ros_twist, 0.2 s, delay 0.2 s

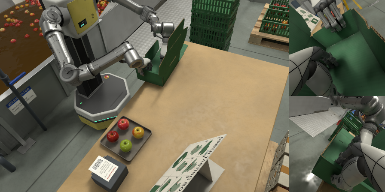R 633 -119 867, 0 1 -100, -6 100 1, 9, tips 17 40 132, 25 65 134, 7 66 134, -11 67 130. L 678 56 818, 1 0 -100, -35 94 0, 78, tips 11 -4 134, 25 -98 136, 7 -100 135, -11 -99 131. Base. Camera 1242 -938 1812, -40 52 -75, 85 52 -10

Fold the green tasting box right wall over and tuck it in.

right_twist: {linear: {x: 0.061, y: -0.064, z: 0.019}, angular: {x: 0.00, y: 0.00, z: 0.00}}
right_gripper: {position: 0.033}
right_thumb: {thumb_x: -0.008, thumb_y: -0.052, thumb_z: 0.008}
right_index: {index_x: 0.000, index_y: 0.035, index_z: 0.005}
right_middle: {middle_x: 0.000, middle_y: 0.030, middle_z: 0.005}
right_ring: {ring_x: 0.000, ring_y: 0.028, ring_z: 0.003}
left_twist: {linear: {x: -0.001, y: 0.002, z: 0.001}, angular: {x: 0.00, y: 0.00, z: 0.00}}
left_gripper: {position: 0.063}
left_thumb: {thumb_x: 0.000, thumb_y: -0.026, thumb_z: 0.001}
left_index: {index_x: -0.002, index_y: 0.016, index_z: 0.001}
left_middle: {middle_x: 0.002, middle_y: 0.010, middle_z: -0.003}
left_ring: {ring_x: 0.000, ring_y: 0.000, ring_z: 0.000}
cmd_vel: {linear: {x: 0.000, y: 0.000}, angular: {z: 0.00}}
